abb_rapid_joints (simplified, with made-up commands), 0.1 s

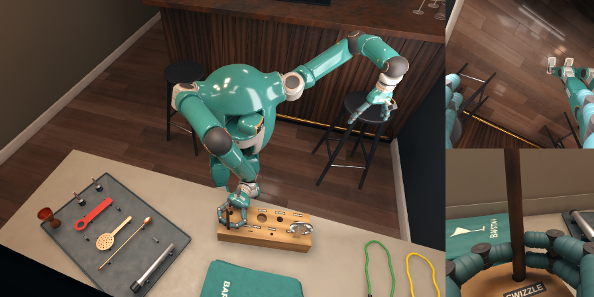R joints 113 11 -134 104 -126 108 75, 510 -155 109, 80 -59 -5, -59 -81 -1, 9, tips 0 -15 129, 12 11 130, -12 11 130. L joints 69 126 -45 112 -58 100 -77, 259 479 309, 0 0 -100, 0 -100 0, 126, tips 0 75 145, 12 -74 147, -12 -74 147. Torso joints 485. Base. Camera 929 -244 1048, -64 12 -76, 19 98 -1
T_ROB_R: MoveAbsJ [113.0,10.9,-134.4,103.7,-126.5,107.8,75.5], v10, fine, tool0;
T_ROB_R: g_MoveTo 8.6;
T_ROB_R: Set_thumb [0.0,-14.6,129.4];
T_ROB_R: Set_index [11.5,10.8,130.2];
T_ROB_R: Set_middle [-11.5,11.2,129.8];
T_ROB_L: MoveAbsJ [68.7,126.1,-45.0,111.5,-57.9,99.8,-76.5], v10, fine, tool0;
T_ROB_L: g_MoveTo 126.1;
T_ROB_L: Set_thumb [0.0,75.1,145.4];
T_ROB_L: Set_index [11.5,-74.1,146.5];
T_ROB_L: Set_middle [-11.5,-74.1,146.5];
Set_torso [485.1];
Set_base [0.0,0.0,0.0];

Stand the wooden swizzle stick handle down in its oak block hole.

T_ROB_R: MoveAbsJ [113.1,10.9,-134.3,103.7,-126.5,107.8,75.5], v10, fine, tool0;
T_ROB_R: g_MoveTo 5.6;
T_ROB_R: Set_thumb [0.0,-14.7,128.4];
T_ROB_R: Set_index [11.5,9.8,130.2];
T_ROB_R: Set_middle [-11.5,10.2,129.8];
Set_base [0.0,-0.1,0.0];
